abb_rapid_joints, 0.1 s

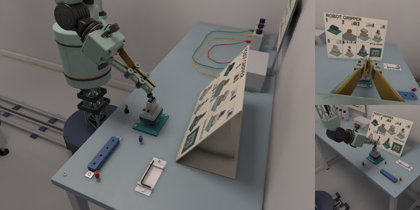R joints 53 36 136 124 51 7, 626 -421 180, 82 -1 -57, -2 -100 0, 6. Torso joints 159. Camera 928 -1038 629, -31 73 -61, 91 41 2
MoveAbsJ [52.5,36.2,136.5,123.9,50.8,7.4], vmax, fine, tool0;
g_MoveTo 5.6;
Set_torso [158.9];

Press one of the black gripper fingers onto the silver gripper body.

MoveAbsJ [52.4,36.7,136.8,124.7,51.2,6.5], vmax, fine, tool0;
g_MoveTo 0.0;
